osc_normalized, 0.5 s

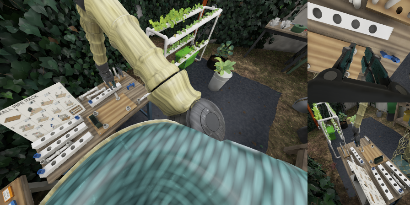R 794 -346 145, -1 0 -100, -12 -99 0, 28. Base. Camera 92 -57 853, 34 -44 -83, -80 -60 0

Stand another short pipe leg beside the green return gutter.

[0.659, -0.349, 0.049, 0.001, -0.012, -0.001, 0.39, 0.000, 0.000, 0.000]
